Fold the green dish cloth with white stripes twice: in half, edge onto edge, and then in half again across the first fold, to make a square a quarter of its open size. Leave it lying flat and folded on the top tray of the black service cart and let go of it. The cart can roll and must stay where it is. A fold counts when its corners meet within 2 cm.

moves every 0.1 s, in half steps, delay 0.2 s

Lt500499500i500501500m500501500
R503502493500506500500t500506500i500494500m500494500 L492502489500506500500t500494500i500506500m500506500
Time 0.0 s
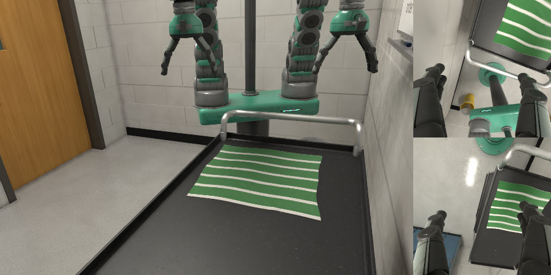C523 R487535461500600500599500489126t500425646i512574647m488574647e493449522 L594539452500600500401500511126t500575645i512426647m488426647e600458514

R509504482500518500500t500512500i500489500m500489500 L481504473500518500500t500488500i500512500m500512500
R513508471500528500500t500511500i500489500m500489500 L471508457500528500500t500488500i500512500m500512500
R516512466500534500500t500510499i500490499m500490499 L468512449500534500500t500490500i500511500m500511500
R517514464500538500500t500507500i500489500m500489500 L463510444498538500500t500493500i500511500m500511500
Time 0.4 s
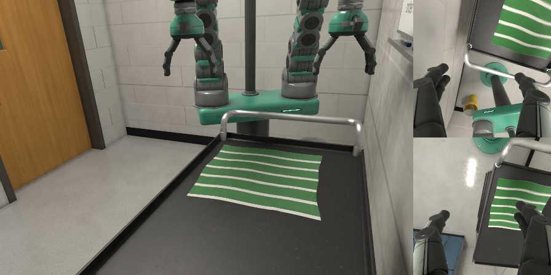C523 R488535459500600500598500480115t500434646i512565647m488565647e494450520 L591539448500600500402500520114t500567646i512435647m488435647e598459511

R517516462500538500500t500506500i500489500m500489500 L463516446498538500500t500495500i500511500m500511500
R515516464500538500500t500505500i500488500m500488500 L465514448498538500500t500495500i500511500m500511500
R516516466498538498500t500506500i500489500m500489500 L468518451496538501500t500494500i500511500m500511500
R514520469498536500500t500507500i500489500m500489500 L468516453492536502500t500493500i500511500m500511500
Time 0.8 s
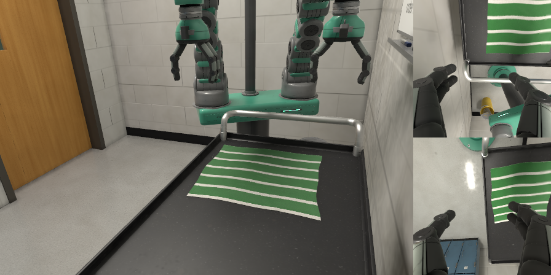C523 R492538451500600500589500454093t500443646i512553647m488553647e497453512 L584542436500600500411500546092t500557646i512448647m488448647e594467500

R515524471500536500500t500508500i500488500m500488500 L469520455492536500500t500492500i500512500m500512500
R513524471500538500500t500509500i500488500m500488500 L469522457490538500500t500491500i500512500m500512500
R511524471500538498500t500509500i500488500m500488500 L472524461490538500500t500491500i500512500m500512500
R511526473498536498500t500509500i500495500m500495500 L474524462490536500500t500491500i500505500m500505500
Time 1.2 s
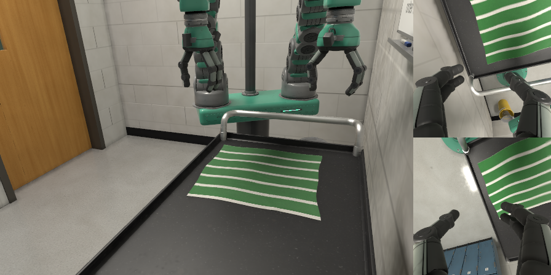C523 R495543444500600500573501431072t500451646i512539647m488539647e500457506 L577546426500600496427503569071t500549646i512461647m488461647e589475492

R512530475498536500500t500509500i500495500m500495500 L477530464490536500500t500491500i500505500m500505500
R512532477500536500500t500511500 L477532466491536498500t500489500
R510536478500536500500t500502499i500497499m500497499 L477534468491536498500t500498499i500503499m500503499
R508540478498538500500t500510498i500491498m500491498 L478536470493538497500t500490498i500509498m500509498
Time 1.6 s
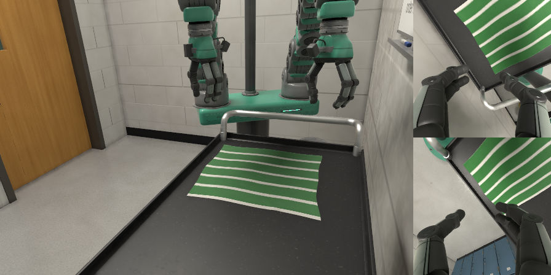C523 R497549439500600500551500414053t500461646i512531647m488531647e501461500 L571552418498599489449508586052t500539646i512469647m488469647e587481488

R508544480498538500500t500504500i500499500m500499500 L482538473493538497500t500496500i500501500m500501500
R509546482500538500500t500506500i500497500m500497500 L483544475495538497500t500494499i500503499m500503499
R507548484500538500500t500501501i500504501m500504501 L485548476497536494500t500499501i500496501m500496501
R506554487498538500500 L486550478499536494500
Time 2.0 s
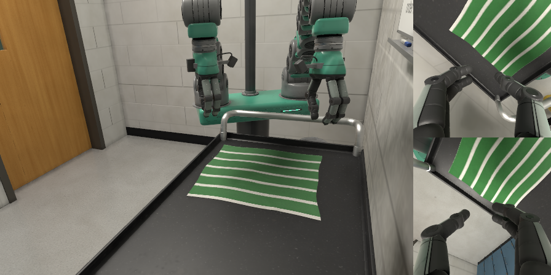C523 R499558434500600500525500403040t500469645i512526646m488526646e503467494 L567560412497599486475513596039t500530645i512474646m488474646e584487483

R506558489498536500500 L488552482503536495500
R504560491500534498500i500501500m500501500 L491554485507536495500
R505560493500532498500 L491556487513534493500e489582455
R503556495500530500500 L494552491513530495500e483586456
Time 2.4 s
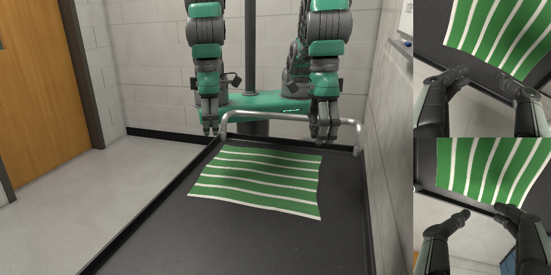C523 R501569431500600500497500400042t500470646i512529647m488529647e505473489 L564571407497599488502512599041t500530646i512471647m488471647e583497478

R502548498500526500500 L495548493511526496500e485578466
R500544498498522500500 L497542494507522497500e484576472
R500542498498520500500 L497542496507520497500e479574478
R502540498498520500500 L500544498506520497500e482544489
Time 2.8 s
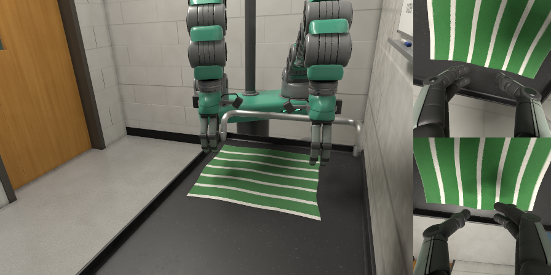C523 R501581430500600501476501403042t500470646i512529647m488529647e505480485 L563582406499600497524503597041t500530646i512471647m488471647e580514469

R500536500500518500500 L500534498502516500500e491512498
R500522500 L500520500502510500500
hold
hold
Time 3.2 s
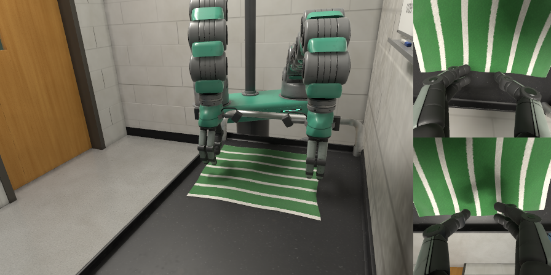C523 R501589430500600500463500407042t500470646i512529647m488529647e506484483 L563589405500600500536500593041t500530646i512471647m488471647e577524466

hold
R500502500 L498502500
R498504500 L496504503500498500500
R498506500 L494506503
R496506501 L493506505
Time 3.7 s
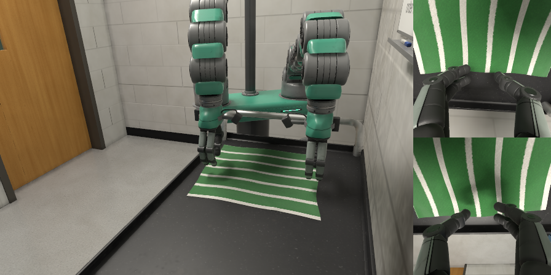C523 R501590430500600500463500407042t500470646i512529647m488529647e506485483 L563590405500600500537500593041t500530646i512471647m488471647e577525466

R496508501500498500500 L493506505498498500500
R496508501 L493506505
R498506500500498500500 L493506505500498500500
R498506500 L493508503500498500500
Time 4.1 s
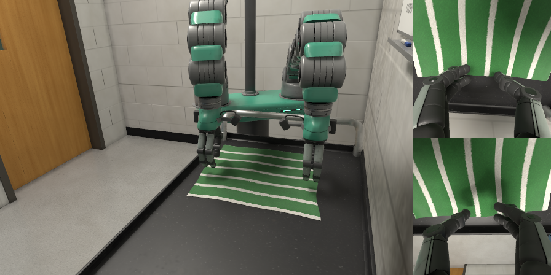C523 R501591430500600500464500407042t500470646i512529647m488529647e505486482 L561591406500600500536500593041t500530646i512471647m488471647e576521467

R498508500 L494506501
R498510500 L498508500
R498510500 L500510500
R500512500 L500510502
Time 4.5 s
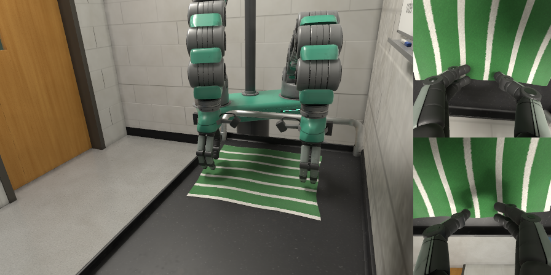C523 R500592430500600500465500406042t500470646i512529647m488529647e505486482 L560593407500600500535500594041t500530646i512471647m488471647e576519468

R500512500 L500510502
R500512502 L500512500
R500510502 L500512500
R500510500 L500512500
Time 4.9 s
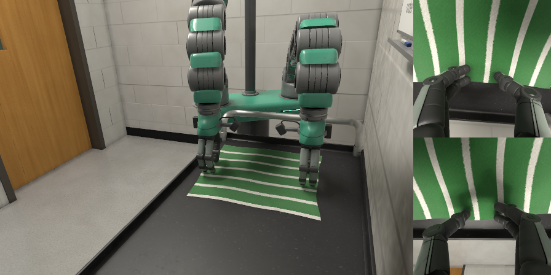C523 R500595430500600500465500406042t500470646i512529647m488529647e505488481 L560595407500600499535501594041t500530646i512471647m488471647e576519468

R500500500 L500500500
Lt500501500
hold
hold
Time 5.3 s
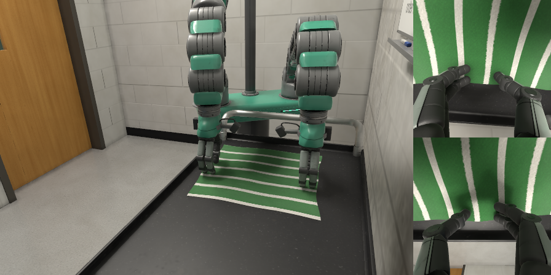C523 R500596430500600500465500406042t500470646i512529646m488529646e505488481 L560596407500600500535500594041t500530646i512471647m488471647e575520468

hold
hold
R500504498 L500504500
R500508498 L500506500
L500506500
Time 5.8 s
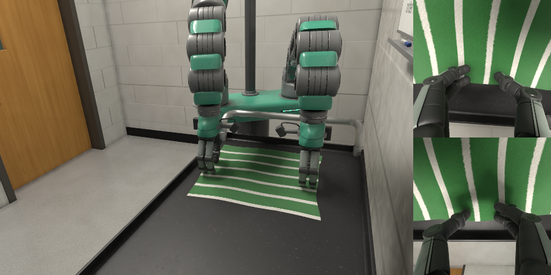C523 R500596430500600500465500406042t500470646i512529646m488529646e505488481 L560596407500600499535501594042t500530646i512471647m488471647e576519468

hold
Rm500501501
Lt500499500
hold
Rm500502501 L500508500
Ri500501501 L500508500502500500500
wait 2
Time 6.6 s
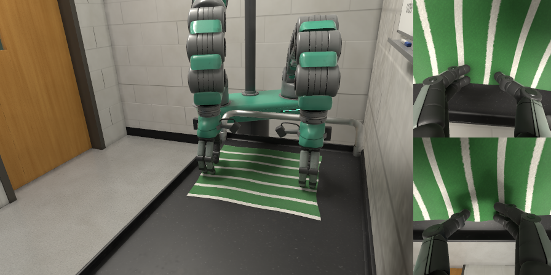C523 R500596430500600500465500406042t500470646i512529646m488528646e505488481 L560596407500600499535501594042t500530646i512471647m488471646e576519469

Rt500500499
Rm500503501
Ri500502500
hold
Rt500502501i500497500m500499501 Lt500497499i500503500m500502500
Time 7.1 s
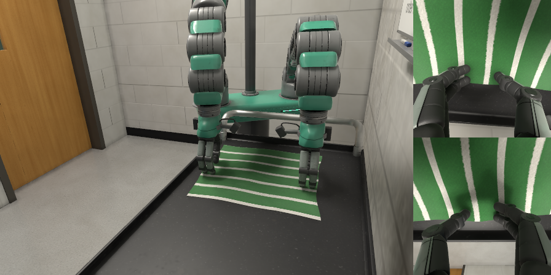C523 R500596430500600499465499407041t500470645i512528647m488528646e505488481 L560596407500600499535501594042t500530646i512471647m488471646e576519468

Rt500504501i500495500m500496500 Lt500495500i500505500m500505500
Rm500495500 L500510500
Rt500505500i500495500m500495500 Lt500496500i500505500
Rt500505500i500495500m500495500 Lt500495500i500504500m500504500
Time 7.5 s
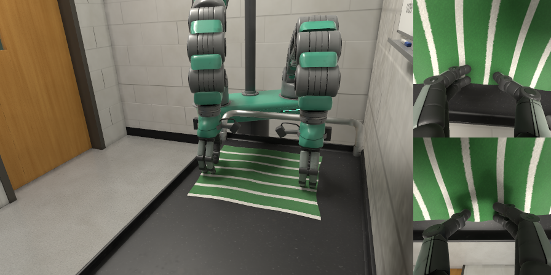C523 R500596430500600499465499406037t500472645i512526647m488527646e505488481 L560596407500600499535501594037t500527645i512474646m488473646e576519468

Rt500505500i500495500m500496500 Li500504500m500504500
Rt500505500i500495500m500496500 Lt500495500i500504501m500504501
Rt500504500i500496500m500496500 Lt500495500i500504501m500503501
Rt500504500i500496500 Lt500495500i500504500m500504500
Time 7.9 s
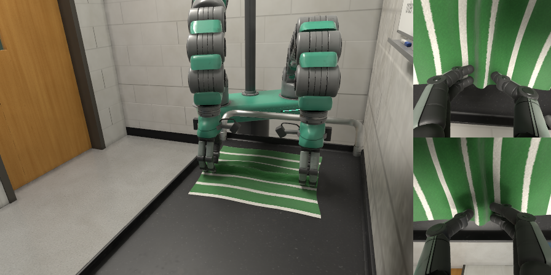C523 R500596430500600500465500406027t500477645i512520646m488521646e505489481 L560596407500600500535500594029t500524645i512478646m488478646e575520468

Rt500504501i500496501m500497501 L500512502t500495500i500505500m500504500
R500508502i500496501m500497501 Lt500495500i500505500m500504500
Rt500504501i500496501m500497501
R500508500t500504500i500495500m500496500 L500510500t500495500i500504500m500503500
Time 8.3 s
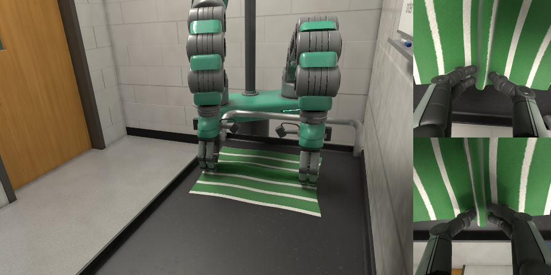C523 R500596430500600500465500406017t500482645i512516646m488517646e505489481 L560596407500600500535500594019t500519645i512483646m488482646e575520468

Rt500504500i500495500m500496500 Li500504501m500503501
Rt500504500i500495500m500496500 L500512500t500496500m500503501
Rt500504500i500495500m500496500 Lt500496501i500504501m500503501
Rt500503501i500496501m500497501 Lt500496500i500504500m500504500
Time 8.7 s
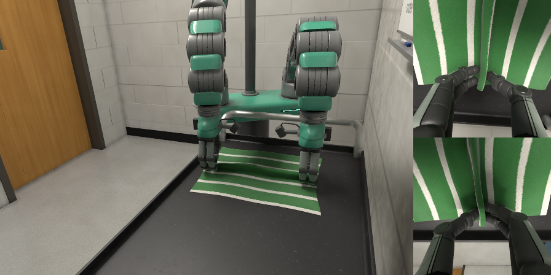C523 R500596430500600500465500406006t500488645i512510646m488512646e505489481 L559596407500600500535500594010t500515645i512489646m488486646e575520468

Rt500503501i500496501m500497501 Lt500495500i500504500m500504500
Rt500503501i500495500m500497501 Lt500495500i500505500m500504500
Rt500504500i500499499m500495500 Lt500495500m500503500
R500508502t500501500i500499499m500495500 Lt500496500i500504500m500503500
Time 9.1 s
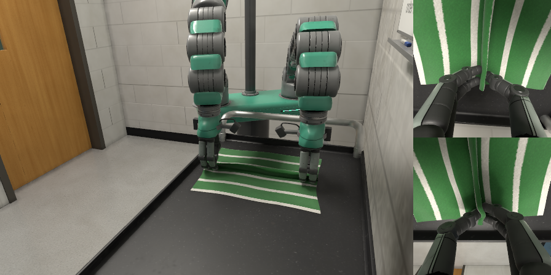C523 R500596430500600499465500406000t500492645i512506647m488508647e505488481 L560596407500600500535500594001t500510645i512494646m488491646e575520468

Rm500494500 Lt500495500i500505500m500504501
Rt500504498i500495498m500497498 Lt500499500i500503500
Rt500513494i500489495m500491495 L502512502i500500499m500505500
Rt500521489i500482492m500485492 Li500500499m500506499
